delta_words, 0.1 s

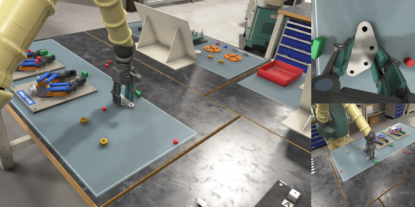R -84 628 998, 1 100 -1, -78 0 -63, 47. Base. Camera 648, 5 54 84, 100 -9 0

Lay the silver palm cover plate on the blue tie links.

R left 2 up 35 ccw 1 close 10 B500500500
